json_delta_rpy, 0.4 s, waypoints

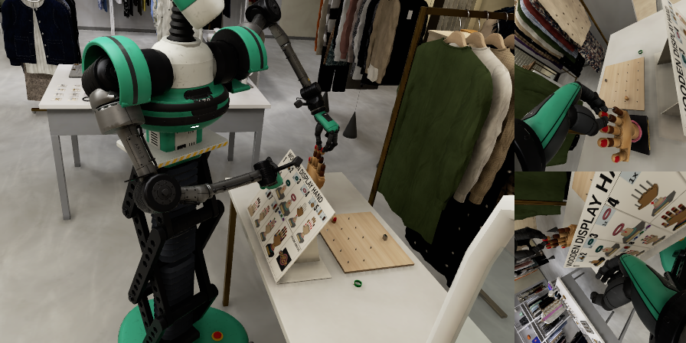R 125 291 276, -78 63 4, 25 37 -90, 28, tips 15 25 124, 21 69 125, 4 68 125, -12 69 122, -28 71 109. L 146 568 270, 3 -2 -100, -100 -5 -3, 7, tips 15 -34 124, 23 -54 125, 6 -58 125, -10 -43 56, -22 -42 51. Base. Camera 909 -697 937, -57 67 -48, 72 69 10

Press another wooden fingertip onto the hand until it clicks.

{"right": {"position": {"x": -0.3, "y": -0.6, "z": 0.3}, "rotation": {"roll": 0.1, "pitch": -0.7, "yaw": 0.5}, "thumb": {"thumb_x": 0.1, "thumb_y": -0.2, "thumb_z": 0.0}, "index": {"index_x": 0.0, "index_y": -0.2, "index_z": 0.2}, "middle": {"middle_x": 0.0, "middle_y": 0.2, "middle_z": 0.5}, "ring": {"ring_x": 0.0, "ring_y": -0.1, "ring_z": 0.0}, "little": {"little_x": 0.1, "little_y": 0.4, "little_z": 0.0}}, "left": {"position": {"x": -0.1, "y": 0.1, "z": -6.9}, "rotation": {"roll": 0.0, "pitch": 0.1, "yaw": 0.3}, "grip": 0.00, "thumb": {"thumb_x": 0.1, "thumb_y": -8.4, "thumb_z": -2.6}, "index": {"index_x": -0.7, "index_y": 2.6, "index_z": -1.0}, "middle": {"middle_x": -0.1, "middle_y": 5.7, "middle_z": -2.7}, "ring": {"ring_x": -0.1, "ring_y": -0.2, "ring_z": -0.2}, "little": {"little_x": 0.4, "little_y": 0.0, "little_z": 0.0}}, "base": {"forward": 0.3, "left": -0.1, "turn_left": 0.0}}
